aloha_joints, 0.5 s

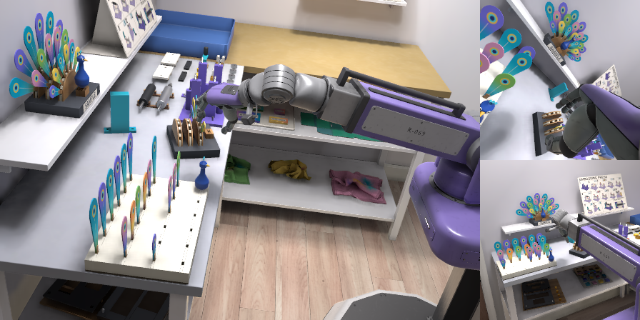R joints -11 104 49 -41 -65 31, 695 5 130, 16 -36 -92, 91 -31 28, 52, tips 15 14 122, 24 81 123, 6 81 123, -9 31 78, -18 32 70. Torso joints 493. Base. Camera 611 1123 698, 1 -86 -51, -99 -7 11
[-0.189, 1.807, 0.049, -0.708, -1.131, 0.533, 0.56, 0.015, 0.014, 0.122, 0.024, 0.081, 0.123, 0.006, 0.081, 0.123, -0.009, 0.031, 0.078, -0.018, 0.032, 0.070, 0.493, 0.000, 0.000, 0.000]

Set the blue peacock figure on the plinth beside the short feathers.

[-0.278, 1.810, 0.056, -0.813, -1.288, 0.989, 0.56, 0.015, 0.014, 0.122, 0.024, 0.081, 0.123, 0.006, 0.081, 0.123, -0.009, 0.031, 0.078, -0.018, 0.033, 0.071, 0.493, 0.000, 0.000, 0.000]
